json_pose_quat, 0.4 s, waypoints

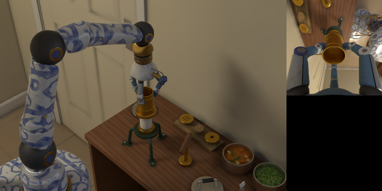R 473 -73 1060, 0 0 -100, -82 57 0, 51, tips 0 -34 146, 29 17 146, -29 16 146. Base. Camera -466 -923 2117, 57 52 -64, 65 -76 -3
{"arm": {"position": [0.473, -0.073, 1.060], "rotation": [0.001, 0.465, -0.885, 0.002], "gripper": 0.051, "thumb": [0.000, -0.034, 0.146], "index": [0.029, 0.017, 0.146], "middle": [-0.029, 0.016, 0.146]}, "base": [0.000, 0.000, 0.000]}

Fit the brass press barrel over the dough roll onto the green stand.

{"arm": {"position": [0.473, -0.073, 1.035], "rotation": [0.001, 0.492, -0.870, 0.001], "gripper": 0.036, "thumb": [0.000, -0.014, 0.139], "index": [0.005, 0.001, 0.135], "middle": [-0.005, 0.001, 0.134]}}
